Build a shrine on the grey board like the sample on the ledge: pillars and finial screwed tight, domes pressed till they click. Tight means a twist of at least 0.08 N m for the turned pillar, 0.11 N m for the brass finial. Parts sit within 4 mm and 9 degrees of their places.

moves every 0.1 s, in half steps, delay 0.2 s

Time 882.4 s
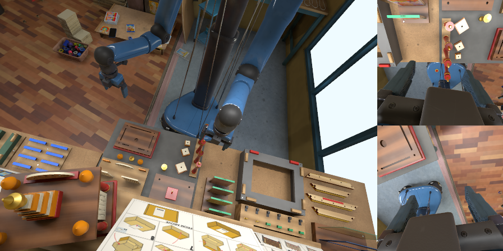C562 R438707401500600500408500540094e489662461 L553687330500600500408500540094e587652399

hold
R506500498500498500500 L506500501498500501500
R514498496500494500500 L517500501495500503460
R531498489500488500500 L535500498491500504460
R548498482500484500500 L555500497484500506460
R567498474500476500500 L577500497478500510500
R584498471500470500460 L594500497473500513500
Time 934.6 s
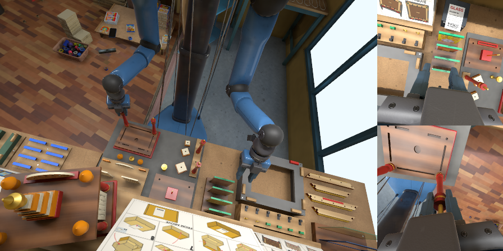C562 R448716376499600500400499497023e477670449 L582686293491591459402500522039e580667389

R501506502498608501500
R501506502500608500500
R501506502500608500500
R501506502498606501500
R501506502498606501500
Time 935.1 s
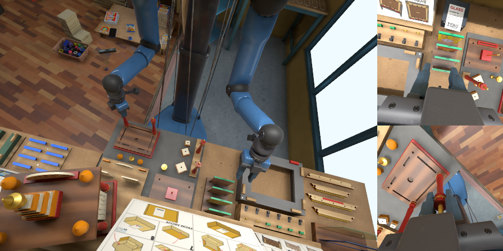C562 R447716376499600500437499578023e477670449 L582686293491591459402500522039e580667389

R501506502499608498500
R501506502499608498500
R503506501498608501500
R503506501498608501500
R501506502497608499500
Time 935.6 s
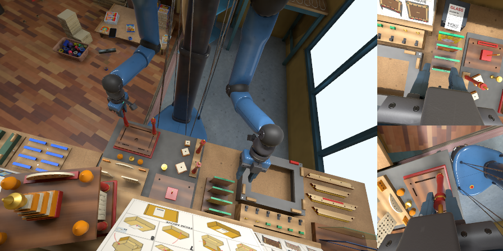C562 R447716376499600500542500591023e478670449 L582686293491591459402500521039e580667389

R502506499497606499500
R502506499498592501500
R500506500498574501500
R500506500498554501500
R500506500500536500500
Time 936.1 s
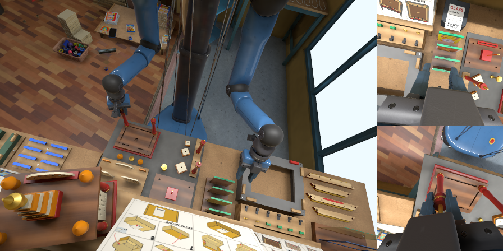C562 R448716376499600500599501517023e478670449 L582686293491591459402500522039e580667389

R500506500500518500500
hold
hold
R500500500
hold
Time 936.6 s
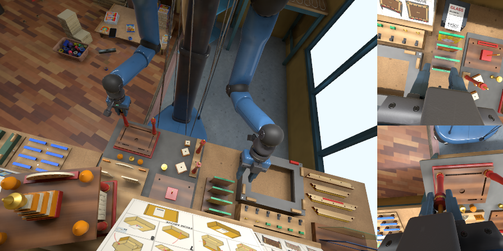C562 R448716376499600500599501488023e478670449 L583686293491591459402500521039e580667389

hold
hold
R500500500500500500511
hold
hold
hold
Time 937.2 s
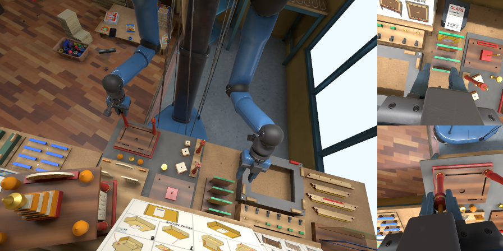C562 R448716376499600500599501488023e478670449 L582686293491591459402500521039e580667389

hold
hold
R500500500500498500500
R500502500500464500500
R500504500500424500500
R500504500500402500500
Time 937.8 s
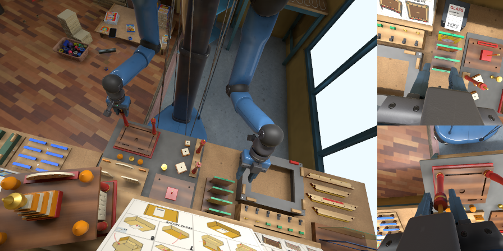C562 R448717376499600500600501492034e478670449 L582686293491591459402500521039e580667389

R500502500500398500500
R501500502500398500500
R501500502501398502500
R500500500501398502500
R500500500502396499500
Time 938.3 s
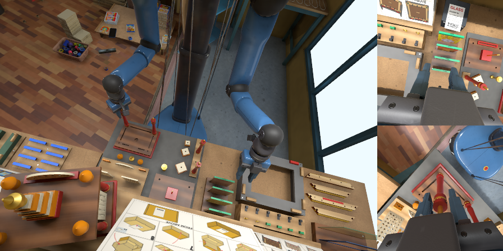C562 R448717376499600500566501575034e478670449 L582686293491591459402500521039e580667389

R500498500502396499500
R500498500500398500500
R500500500500398500500
R498500501503398501500
R500500500503398501500
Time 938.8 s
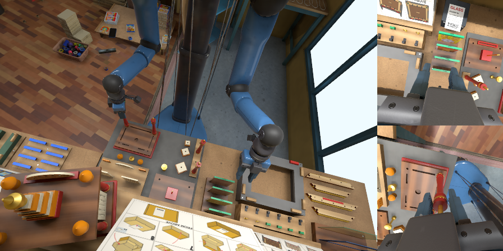C562 R448717376499600500474500597034e478670449 L582686293491591459402500521039e580667389

R500500500500396500500
R500500500500396500500
R500500500500398500500
R500500500502398499500
R501500502503398501500
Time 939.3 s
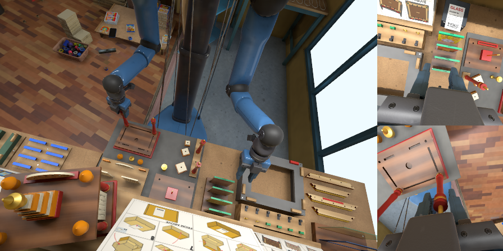C562 R448717376499600500405499532034e478670449 L582686293491591459402500521039e580667389

R500498500501398502500
R500498500500396500500
R500500500500398500500
R500500500500398500500
R500500500503398501500
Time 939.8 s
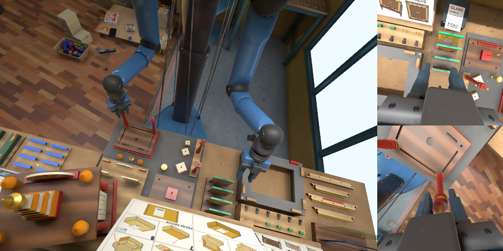C562 R448717376499600500415499447034e478670449 L582686293491591459402500521039e580667389

R498500501503398501500
R500500500500408500500
R500500500500424500500
R500498500500444500500
R501498502500464500500
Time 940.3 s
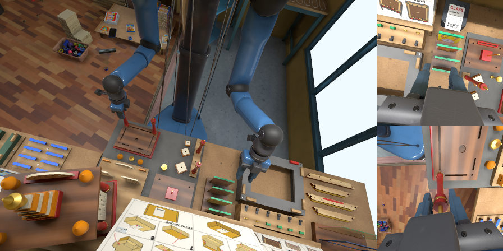C562 R448717376499600500500500400034e478670449 L582686293491591459402500521039e580667389

R501500502500482500500
R500500500500494500500
hold
R500500500500500500466
hold
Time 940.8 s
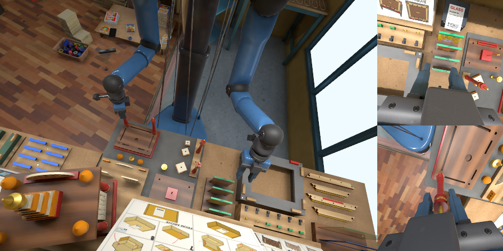C562 R448717376499600500524500403034e478670449 L582686293491591459402500521039e580667389

hold
hold
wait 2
R500500500500502500500
R500500500500534500500
R498500501500576500500
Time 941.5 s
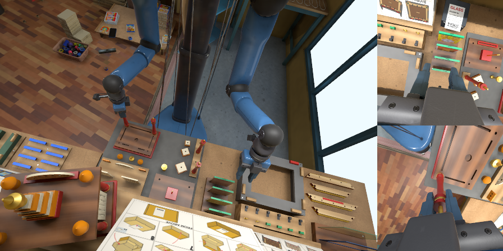C562 R448717376499600500524500403023e478670449 L582686293491591459402500521039e580667389

R498500501498598501500
R500500500498604501500
R500500500498602501500
R498500501497602499500
R498500501497602499500
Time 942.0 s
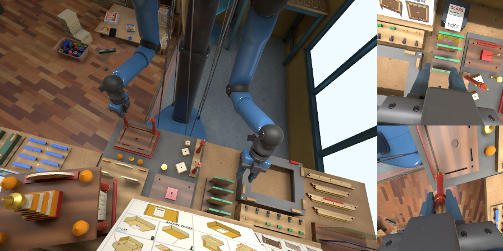C562 R448717376499600500458500409023e478670449 L583686293491591459402500521039e580667389

R500500500498602501500
R500500500498604501500
R499500503498604501500
R499500503498602501500
R501500502498602501500
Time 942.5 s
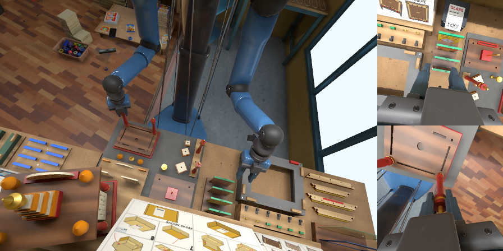C562 R448717376499600500403500475023e477670449 L582686293491591459402500521039e580667389

R501500502498604501500
R501500502498602501500
R501500502498602501500
R501500502498602501500
R501500502498604501500
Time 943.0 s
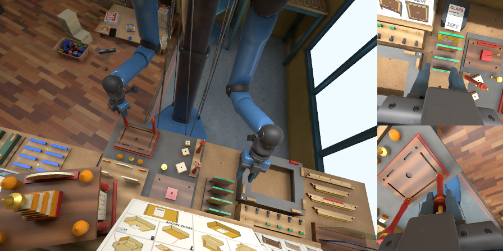C562 R447717376500600500432500574023e478670449 L582686293491591459402500522039e580667389

R501500502500604500500
R501500502500602500500
R501500502498602501500
R500500500498602501500
R500500500498602501500
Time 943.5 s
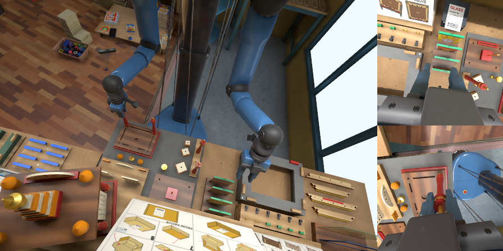C562 R447717376499600500524500597023e478670449 L582686293491591459402500521039e580667389

R500500500498604501500
R500500500498602501500
R500500500498590501500
R500500500498576501500
R500500500498556501500
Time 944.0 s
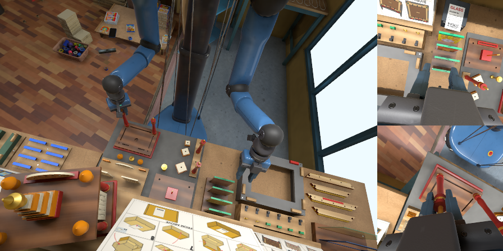C562 R448718376500600501590500543023e478670449 L582686293491591459402500521039e580667389

R500500500498538501500
R500500500498520501500
hold
hold
R500500500499500503511
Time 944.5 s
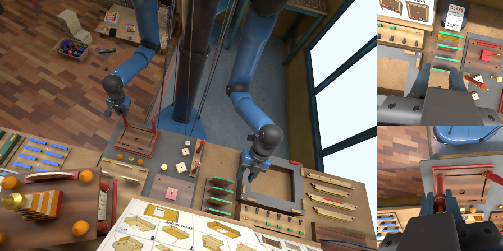C562 R448718376500600500599500488023e478670449 L582686293491591459402500521039e580667389

hold
hold
R500500500500500500500
R500500500500498500500
R500500500500464500500
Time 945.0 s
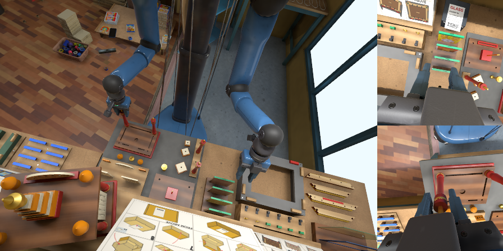C562 R448718376499600500599501488034e478670449 L582686293491591459402500522039e580667389

R500500500500422500500
R500498500500402500500
R500498500501398502500
R500500500503398501500
R500500500502398499500
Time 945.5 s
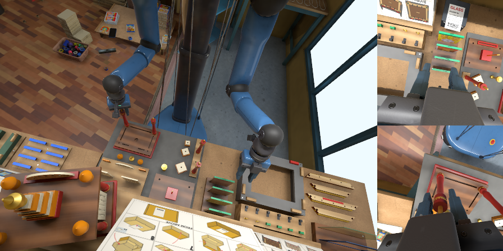C562 R448718376499600500594501535034e478670449 L582686293491591459402500521039e580667389

R500500500500398500500
R500500500500398500500
R498500501502396499500
R498498501502398499500
R500498500500398500500
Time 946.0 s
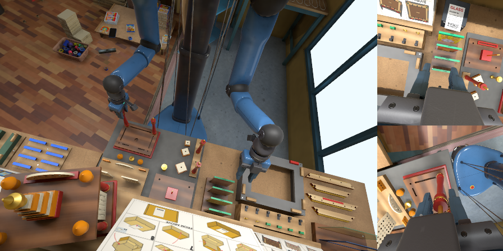C562 R448718376499600500523501597034e478670449 L582686293491591459402500521039e580667389

R500500500500396500500
R501500502501396502500
R501500502501398502500
R500500500502398499500
R500500500502398499500
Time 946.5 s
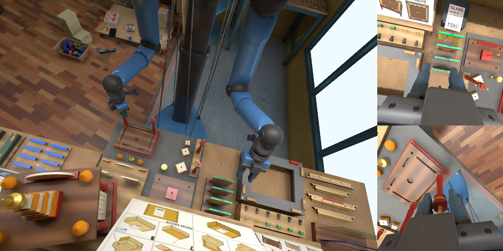C562 R447718376499600500439500579034e478670449 L582686293491591459402500521039e580667389

R500500500500398500500
R500500500501398502500
R500498500501398502500
R500498500502398499500
R500500500502396499500
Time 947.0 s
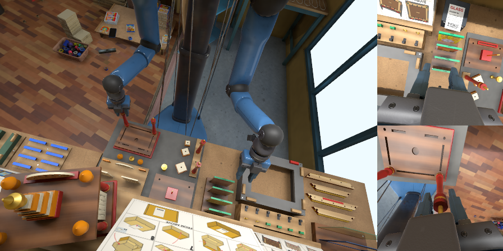C562 R448718376499600500400499494034e478670449 L582686293491591459402500521039e580667389

R500500500500396500500
R500500500500398500500
R500500500500400500500
R500500500500410500500
R501500502501424502500
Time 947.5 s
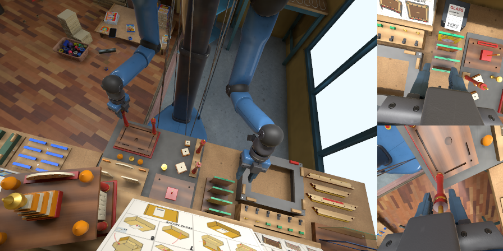C562 R448718376499600500458500409034e478670449 L582686293491591459402500521039e580667389

R501498502501444502500
R500498500500462500500
R500500500500480500500
hold
hold
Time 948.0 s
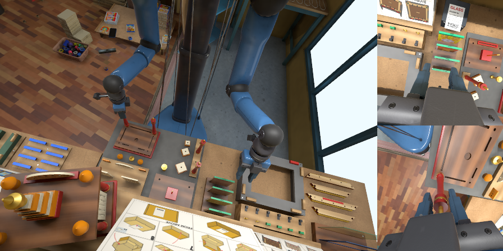C562 R448717376499600500519500402034e478670449 L582686293491591459402500521039e580667389

R498500501500500500466
hold
hold
hold
hold
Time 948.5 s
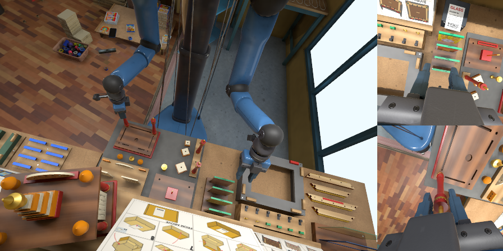C562 R448718376499600500524500403034e478670449 L582686293491591459402500521039e580667389

hold
R500498500500504500500
R500498500500536500500
R500498500500576500500
R500500500499598498500
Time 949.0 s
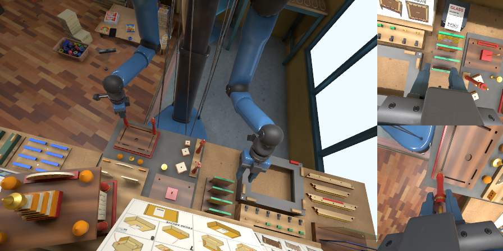C562 R448718376499600500519500402023e478670449 L582686293491591459402500521039e580667389

R500500500497602499500
R500500500498602501500
R500500500498602501500
R500500500498602501500
R500500500498604501500
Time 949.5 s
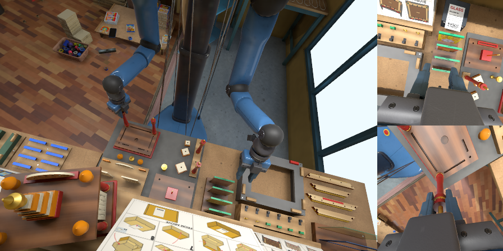C562 R448718376499600500433500425023e478670449 L582686293491591459402500521039e580667389

R500500500498604501500
R500500500498602501500
R500500500498602501500
R500500500498604501500
R500500500498604501500
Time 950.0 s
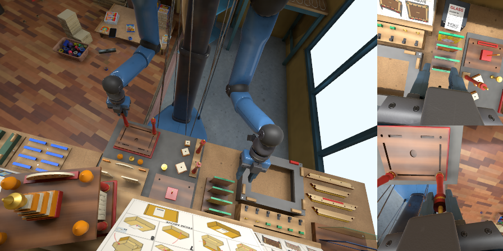C562 R448718376500600501400500504023e477670449 L582686293491591459402500521039e580667389

R500500500498602501500
R500500500498602501500
R500500500499602503500
R500500500499602503500
R501500502498604501500
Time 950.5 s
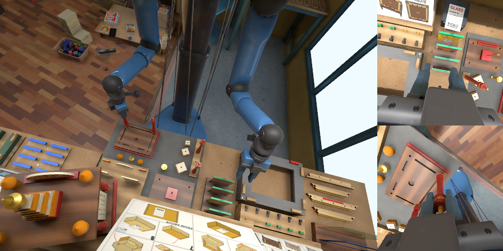C562 R448718376500600500448500585023e478670449 L582686293491591459402500521039e580667389

R500500500498604501500
R500500500498602501500
R500500500498602501500
R500500500498602501500
R500500500498604501500
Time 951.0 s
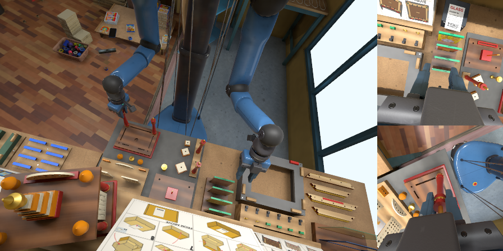C562 R448718376499600500542500591023e478670449 L582686293491591459402500521039e580667389

R500500500498602501500
R500500500498590501500
R500500500498576501500
R500500500498556501500
R500500500498538501500
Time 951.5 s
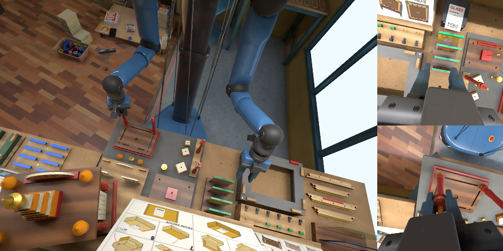C562 R448718376500600501599500512023e478670449 L582686293491591459402500521039e580667389

R500500500498520501500
hold
hold
R500500500499500503511
hold
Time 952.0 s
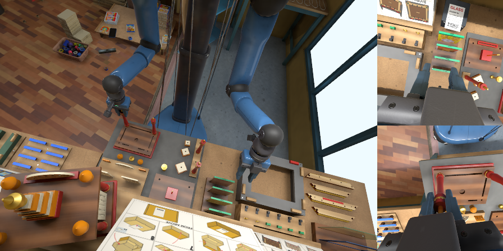C562 R448718376500600500599500488023e478670449 L582686293491591459402500521039e580667389

hold
R500500500500500500500
hold
hold
R500498500500484500500
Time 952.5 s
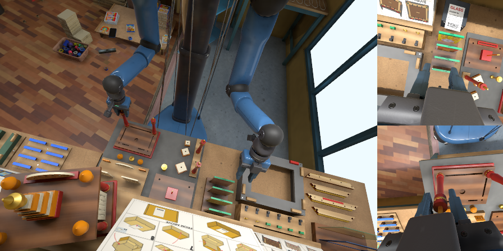C562 R448718376499600500599501488034e478670449 L582686293491591459402500521039e580667389

R500498500500442500500
R500500500500408500500
R500500500500396500500
R499500503501394502500
R499500503501394502500
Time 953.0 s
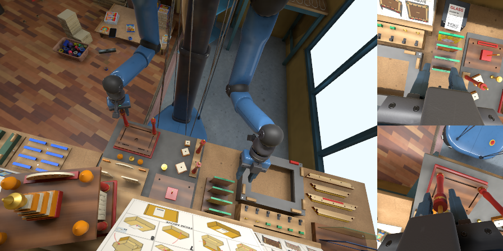C562 R448718376499600500593501536034e478670449 L582686293491591459402500521039e580667389

R500500500502394499500
R500500500502394499500
R500500500500394500500
R500498500500394500500
R500498500502394499500
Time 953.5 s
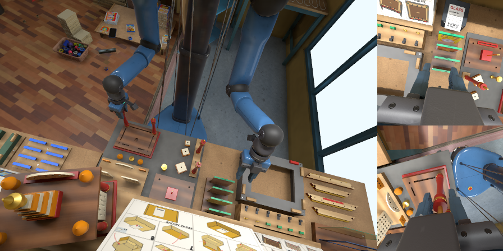C562 R448718376499600500518500598034e478670449 L582686293491591459402500521039e580667389

R500500500503394501500
R500500500501394502500
R500500500500394500500
R500500500502394499500
R500500500502394499500
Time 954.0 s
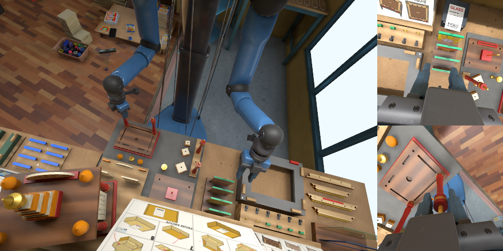C562 R448718376499600500426499568034e478670449 L582686293491591459402500521039e580667389

R500498500500394500500
R500500500500394500500
R501500502501400502500
R500500500501414502500
R500500500500432500500
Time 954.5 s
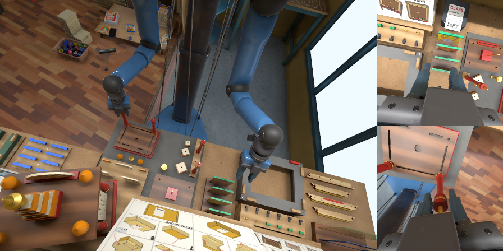C562 R448718376499600500401499483034e478670449 L582686293491591459402500521039e580667389

R500498500500454500500
R498498501500474500500
R500500500500488500500
hold
hold
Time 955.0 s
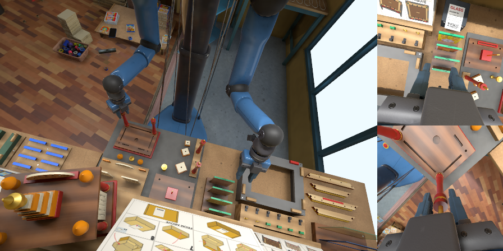C562 R447718376499600500426499432034e478670449 L582686293491591459402500521039e580667389

R498500501500500500466
hold
hold
hold
hold
hold
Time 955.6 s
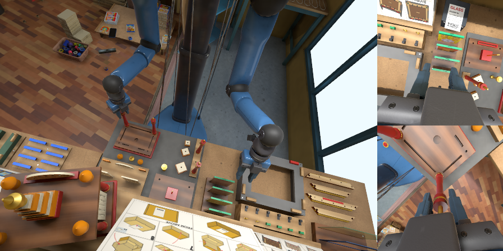C562 R447718376499600500427499432030e478670449 L582686293491591459402500521039e580667389

R501498502500516500500
R501498502500556500500
R500500500500588500500
R500500500500600500500
R500500500498602501500
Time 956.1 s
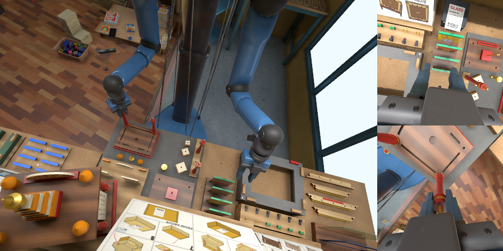C562 R447718376499600500415499447023e478670450 L582686293491591459402500521039e580667389

R500500500498600501500
R500500500498600501500
R500500500498602501500
R500500500498602501500
R500500500498600501500
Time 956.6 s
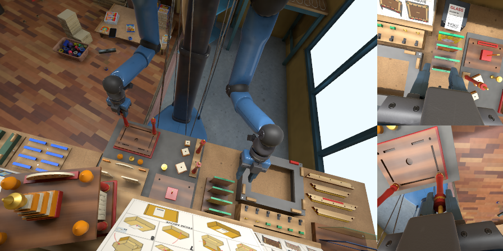C562 R448718376499600500405499530023e478670449 L582686293491591459402500521039e580667389

R500500500498600501500
R500500500498602501500
R500500500498602501500
R500500500498600501500
R498500501498592501500
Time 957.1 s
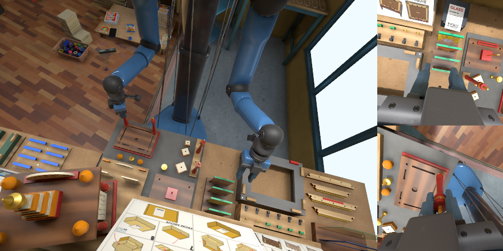C562 R448718376499600500480499598023e478670449 L582686293491591459402500521039e580667389

R498500501498568501500
R500500500498550501500
R500500500498542501500
R498500501498540501500
R498500501498542501500
